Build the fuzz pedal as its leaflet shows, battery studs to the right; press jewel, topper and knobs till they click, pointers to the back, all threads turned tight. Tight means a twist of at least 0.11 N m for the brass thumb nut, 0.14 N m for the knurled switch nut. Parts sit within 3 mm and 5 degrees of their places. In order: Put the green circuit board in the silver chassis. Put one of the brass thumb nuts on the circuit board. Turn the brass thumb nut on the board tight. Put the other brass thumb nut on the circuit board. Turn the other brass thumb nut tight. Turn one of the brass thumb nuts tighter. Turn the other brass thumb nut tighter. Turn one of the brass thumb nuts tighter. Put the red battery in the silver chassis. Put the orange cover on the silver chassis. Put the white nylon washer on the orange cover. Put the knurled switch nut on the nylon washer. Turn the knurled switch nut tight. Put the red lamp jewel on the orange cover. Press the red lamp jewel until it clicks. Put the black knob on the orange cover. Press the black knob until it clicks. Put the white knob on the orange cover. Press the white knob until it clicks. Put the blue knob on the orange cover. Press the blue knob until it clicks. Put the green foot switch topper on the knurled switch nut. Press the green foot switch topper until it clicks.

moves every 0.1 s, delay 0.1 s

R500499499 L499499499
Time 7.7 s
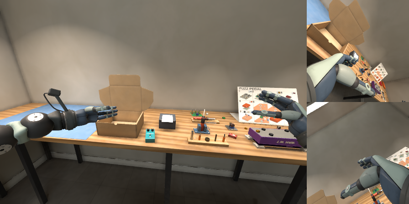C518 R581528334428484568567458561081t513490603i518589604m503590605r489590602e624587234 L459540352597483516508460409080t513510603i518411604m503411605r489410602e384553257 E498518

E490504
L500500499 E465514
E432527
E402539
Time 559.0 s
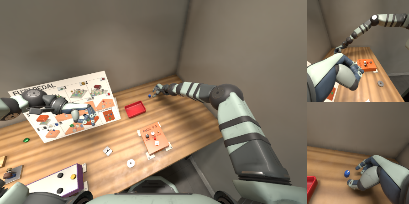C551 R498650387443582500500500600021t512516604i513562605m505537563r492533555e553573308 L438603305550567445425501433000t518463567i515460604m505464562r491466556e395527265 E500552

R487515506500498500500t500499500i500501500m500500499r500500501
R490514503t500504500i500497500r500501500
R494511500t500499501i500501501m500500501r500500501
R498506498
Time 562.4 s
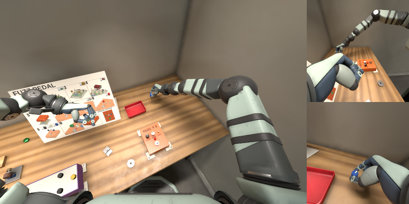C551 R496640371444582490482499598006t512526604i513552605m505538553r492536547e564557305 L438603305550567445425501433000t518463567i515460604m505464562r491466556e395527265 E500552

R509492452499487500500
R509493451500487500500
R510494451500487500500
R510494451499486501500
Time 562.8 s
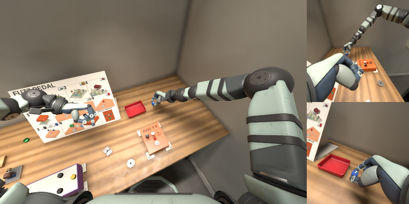C551 R499636350447582480464499593006t512526604i513552605m505538553r492536547e573548300 L438603305550567445425501433000t518463567i515460604m505464562r491466556e395527265 E500552

R509497452499486501500
R509503453500487500500 L501499499
R509507455500488500500
R507509462499490500500
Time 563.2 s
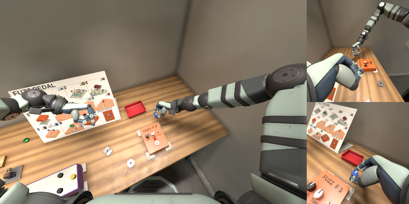C551 R503636329452582470446499584006t512526604i513552605m505538553r492536547e580545296 L438603305550567445425501433000t518463567i515460604m505464562r491466556e395527266 E500552

R506509470499492500500
R504508478500494500500
R503505486500497500500
hold
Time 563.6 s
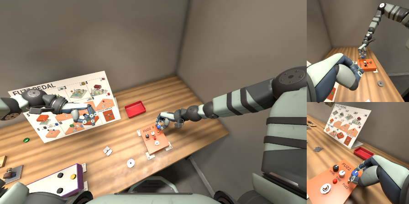C551 R505640317455582464437500578006t512526604i513552605m505538553r492536547e582547296 L438603306550567445425501433000t518463567i515460604m505464562r491466556e395527266 E500552

Rt502511497
hold
hold
hold
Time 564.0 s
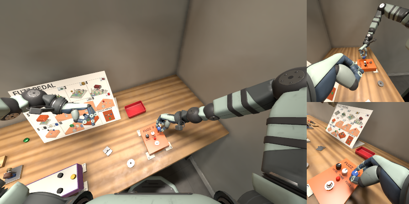C551 R505640316455582464437500578006t513526604i513552605m505538553r492536547e582547296 L438603306550567445425501433000t518463567i515460604m505464562r491466556e395527266 E500552

hold
R500501498500499499500
R499503497
R499504496499500498500
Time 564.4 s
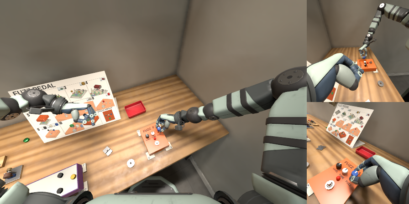C551 R505641316457582464437501577006t513526604i513552605m505538553r492536547e581547296 L438603306550567445425501433000t518463567i515460604m505464562r491466556e395527266 E500552

R500505497
R500504498500500499500
R500504499
R500504499
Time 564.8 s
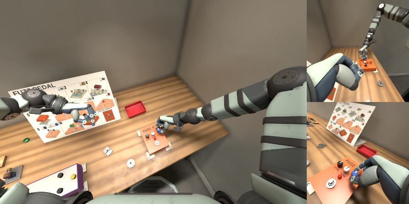C551 R505643315458583463437503578006t513526604i513552605m505538553r492536547e580548297 L438603306550567445425501433000t518463567i515460604m505464562r491466556e395527266 E500552

R501504499
R501503499
R501503499
R501504499t501508498i500492498
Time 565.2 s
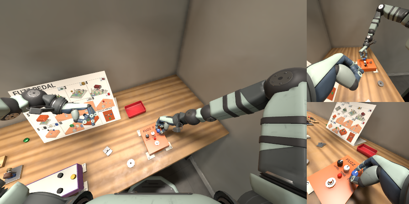C551 R505645315458583463437503577006t513526604i513552605m505538553r492536547e580549298 L438603305550567445425501433000t518463567i515460604m505464562r491466556e395527265 E500552

R501503499t501505499i500495499m500500501r500500501
Rm500499502r500500502
Ri501494498m500499503r500499503
hold
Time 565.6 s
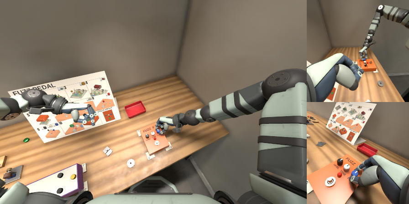C551 R505646315458583463437503577006t513526604i513553606m505537554r492535549e579550298 L438603305550567445425501433000t518463567i515460604m505464562r491466556e395527265 E500552

hold
Rt500503500i500497500
Rt500501500i500500501m500500499r500501499
Rt500499500i500501500
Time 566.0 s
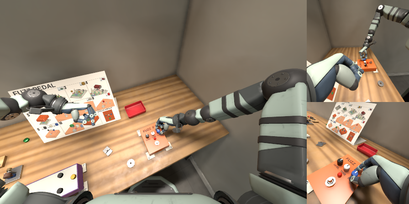C551 R505646315458583463437503577007t513526605i513554606m506537555r492535550e579550298 L438603305550567445425501433000t518463567i515460604m505464562r491466556e395527265 E500552

hold
Rt500499499i500501499
Rt500498500i500502500
Rt500495500i500505500m500500501r500499501
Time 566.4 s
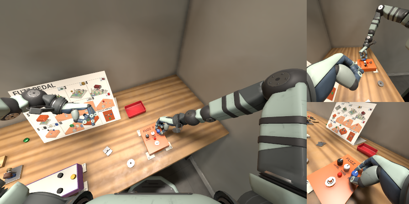C551 R505646315458583463437503577009t513524604i513556605m506537555r492536549e579550298 L438603305550567445425501433000t518463567i515460604m505464562r491466556e395527265 E500552

Rt500496500i500503500m500500504r500499503
Rm500500505r500499504
Rm500500505r500499504
Rm500500504r500499503
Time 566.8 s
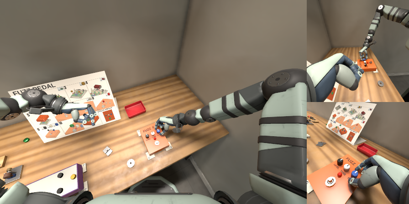C551 R505646315458583463437503578014t513520604i513559605m506536559r492534553e579550298 L438603305550567445425501433000t518463567i515460604m505464562r491466556e395527266 E500552

Rm500500502r500500502
Rm500500502r500500502
hold
R501499499
R501497499
R501491499
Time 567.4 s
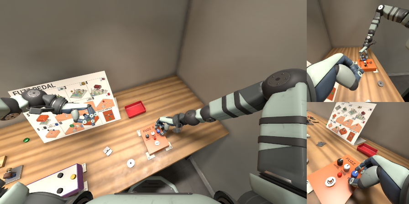C551 R505645315458583463437503577014t513520604i513559605m506536562r492534556e579549298 L438603305550567445425501433000t518463567i515460604m505464562r491466556e395527265 E500552

R501483499501500500500
R501484498504501497500
R501491497509502494500
R501496497512502493500
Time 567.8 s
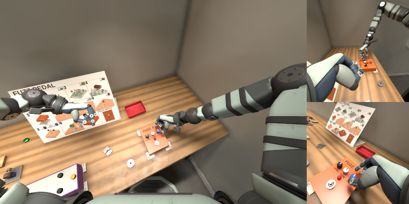C551 R505640315461587469438500579014t513520604i513559605m506536562r492534556e579543295 L438603305550567445425501433000t518463567i515460604m505464562r491466556e395527266 E500552

R501498498512502493500
R502500498509502495500
R501499498507501496500
hold
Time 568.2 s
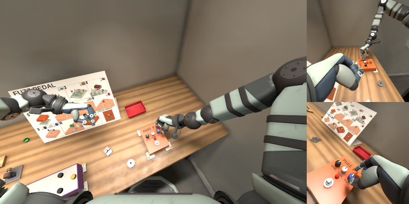C551 R506640315468593483440494580014t513520604i513559605m506536562r492534556e576539295 L438603306550567445425501433000t518463567i515460604m505464562r491466556e395527266 E500552

hold
R501500499
hold
hold
R501500499
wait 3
Rt505502500i500503500m500500501
R500500499t525513498i500516500m499502515r500499507
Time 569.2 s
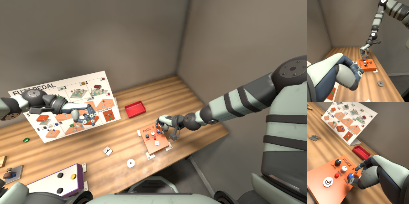C551 R506640315469594484440494580014t513520604i513559605m506536562r492534556e576539295 L438603306550567445425501433000t518463567i515460604m505464562r491466556e395527266 E500552

Rt540530487i501543491m497529540r499508529
Rt537544473i506549483m498573534r496544544
Rt515550464i507541477m499587505r494579524
R501499499t492541468i508522483m501563482r495577496
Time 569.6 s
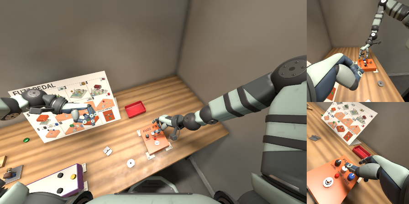C551 R505640315469594484440494580027t558555587i516605595m502585607r490557598e575540295 L438603306550567445425501433000t518463567i515460604m505464562r491466556e395527266 E500552

Rt490522483i505508493m501518490r498538488
Rt494507496i501497503m500501499r500509494
Rt498493506i495477518m500477513r500492505
Rt493481511i492450524m500441510r502457511
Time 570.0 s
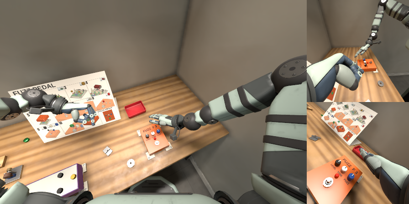C551 R506640315469594484440494580021t550585564i521616587m503621593r486614590e575539295 L438603306550567445425501433000t518463567i515460604m505464562r491466556e395527266 E500552

Rt484470509i495433515m501421480r505427490
Rt474463499i498448505m502442462r505434463
Rt476469494i500473498m501475465r499465459
Rt486482495m501495485r501492475
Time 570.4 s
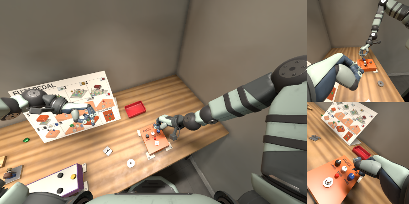C551 R506640315469594484440494580000t530551572i514549607m505539573r490536572e575539295 L438603306550567445425501433000t518463567i515460604m505464562r491466556e395527266 E500552

Rt494493498m500498494r501499491
Rt499498499i500498499m500499496r501500496
R501502499501500500500t498498498i500495499e502505502
R501505499e503508503
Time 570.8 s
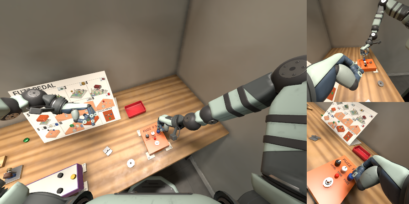C551 R506640315469594484440494580000t520539569i514543605m505536563r492534556e576540295 L438603306550567445425501433000t518463567i515460604m505464562r491466556e395527266 E500552

R501507500t498499499i501497499
R501506500i500499500
R501506499
R501506499
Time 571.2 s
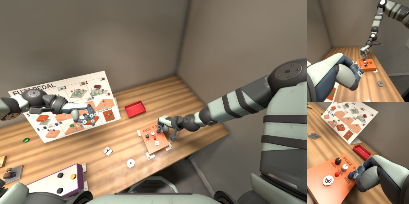C551 R505643316468594485440493580000t518537567i515539604m505536562r492534556e576543297 L438603306550567445425501433000t518463567i515460604m505464562r491466556e395527266 E500552

R502509498
R502511498500500499500
R502512497
hold
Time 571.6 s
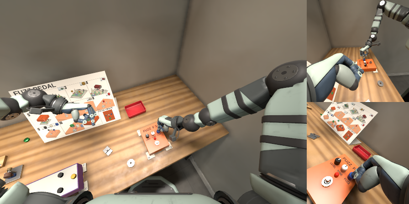C551 R505643317468594486440491580000t518537567i515536603m505536562r492534556e576544298 L438603306550567445425501433000t518463567i515460604m505464562r491466556e395528266 E500552

Ri499505502
Ri499506502
Ri499507502
R503505496i498509503
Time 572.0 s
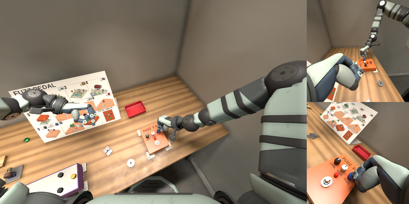C551 R505643317468594486440492580000t518537567i515536603m505536562r492534556e576544298 L438603306550567445425501433000t518463567i515460604m505464562r491466556e395528266 E500552

R503497496i498510503
R502489497
R501480499
R500479498i500499500
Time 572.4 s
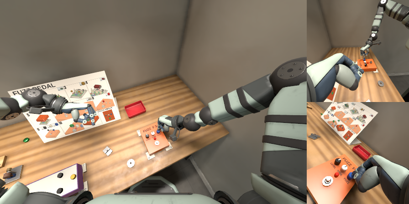C551 R506638315469594485440493580000t518537567i514542605m505536562r492534556e576539294 L438603305550567445425500433000t518463567i515460604m505464562r491466556e395527265 E500552

R501483498i500498499
R501490498
hold
Ri500499500
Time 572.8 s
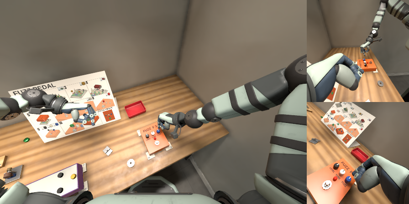C551 R506634315469594485440493580000t518537567i514540604m505536562r492534556e576535292 L438603306550567445425501433000t518463567i515460604m505464562r491466556e395527266 E500552

R501500500i500498500
Ri500499500
Ri500501500 B497502497
Ri500501500 B490507491
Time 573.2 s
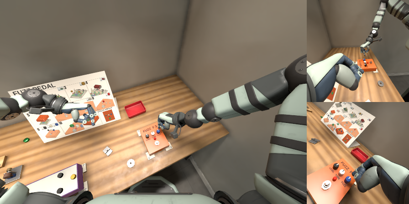C551 R505634315469594485440493580000t518537567i515539604m505536562r492534556e576535292 L438603305550567445425500433000t518463567i515460604m505464562r491466556e395527265 E500552

B481514481
B472520472
Ri500501500 B464526464
B458531458
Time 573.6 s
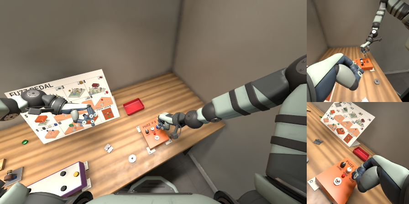C551 R505634314469594485440493580000t518537567i515538604m505536562r492534556e576535291 L438603305550567445425500433000t518463567i515460604m505464562r491466556e395527264 E500552

Ri500501500 B453536453
Ri500501500 B450539449
B449540448
Ri500501500 B449540447
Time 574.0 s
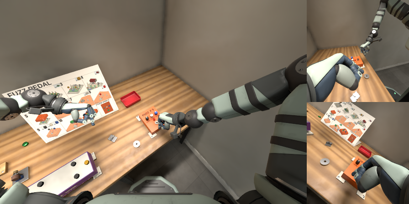C551 R506634315469594485440493580000t518537567i515538604m505536562r492534556e576535292 L438603305550567445425500433000t518463567i515460604m505464562r491466556e395527265 E500552

B451538449
B454535452
Ri500501500 B458531458
B464526464
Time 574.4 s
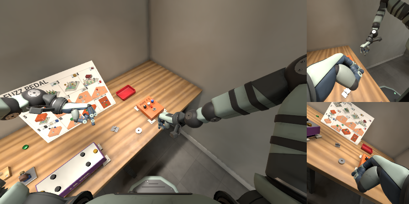C551 R506634316469594485440493580000t518537567i515537604m505536562r492534556e577535293 L438603306550567445425501433000t518463567i515460604m505464562r491466556e395528266 E500552

B473520473
B482514481
B491507491
hold
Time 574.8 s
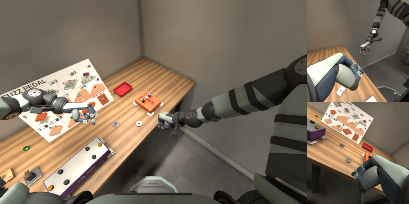C551 R506634316469594485440493580000t518537567i515537604m505536562r492534556e577535293 L438603306550567445425501433000t518463567i515460604m505464562r491466556e396528267 E500552

hold
hold
hold
hold
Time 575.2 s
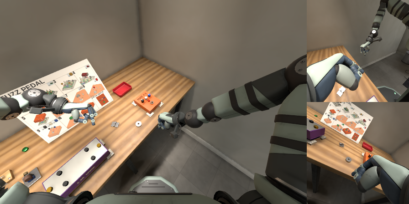C551 R506634315469594485440493580000t518537567i515537604m505536562r492534556e576535292 L438603305550567445425500433000t518463567i515460604m505464562r491466556e395527265 E500552

hold
hold
hold
hold
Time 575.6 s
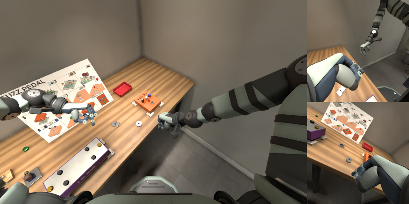C551 R506634315469594485440493580000t518537567i515537604m505536562r492534556e576535292 L438603306550567445425501433000t518463567i515460604m505464562r491466556e395527266 E500552

hold
Lt500500502i499496501
Lt499502517i498483504
Lt497518533i497466503
Lt496538533i499459499
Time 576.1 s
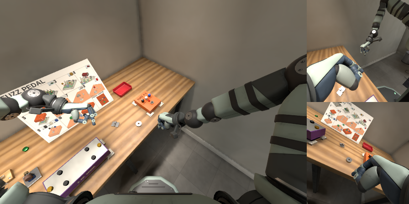C551 R506634315469594485440493580000t518537567i515537604m505536562r492534556e576535292 L438603306550567445425501433000t516466585i513443608m505464562r491466556e395527266 E500552

Lt496542519i500468496
Lt498531504
Lt499515498
hold
